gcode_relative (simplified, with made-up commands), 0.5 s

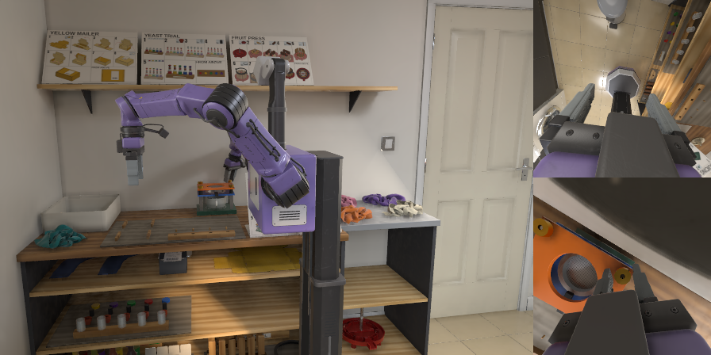R 140 -888 1015, 22 -26 -94, -75 -66 1, 37. L 499 97 1208, 0 0 -100, 0 -100 0, 94. Base. Camera 323 1322 1417, -17 -97 -17, -98 18 0

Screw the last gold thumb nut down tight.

T1 G91 G1 X-0.2 Y-0.2 Z0.4 A0.0 B0.3 C-15.6 S20.3
